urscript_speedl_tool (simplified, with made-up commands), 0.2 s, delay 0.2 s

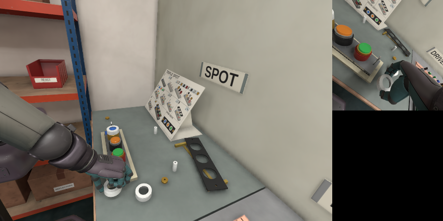R -134 417 327, -1 100 0, 87 1 49, 44, tips 15 17 124, 24 76 125, 6 77 125, -10 40 61, -21 40 55. Base. Camera 472, 3 43 90, 100 -7 0

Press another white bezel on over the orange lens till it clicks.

speedl(in_tool([0.161, 0.028, -0.093, 0.15, -0.04, 0.00]), a=5)
rq_move(176)
set_thumb([0.000, 0.000, 0.000])
set_index([0.000, 0.000, 0.000])
set_middle([0.000, 0.000, 0.000])
set_ring([0.000, 0.002, -0.007])
set_little([-0.002, 0.005, -0.007])
set_base([0.000, 0.000, 0.00])
